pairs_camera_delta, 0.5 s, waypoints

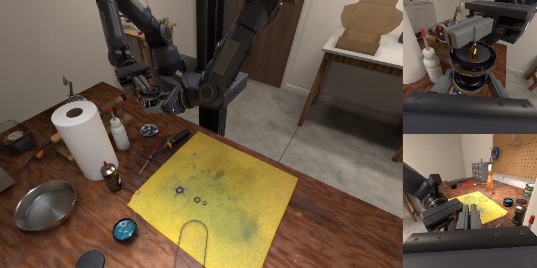R -180 -148 725, 57 64 -52, -82 41 -40, 3. L -171 -107 793, -90 7 42, 27 -66 70, 69. Base. Camera 594, 0 -73 -69

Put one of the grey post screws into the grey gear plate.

R: position x=-1 y=+4 z=+3 grip=+2 | L: position x=+0 y=+0 z=-1 rotation rx=+0.0 ry=-0.1 rz=+0.1 grip=-10 | base forward=+0 left=+0 turn_left=+0.0
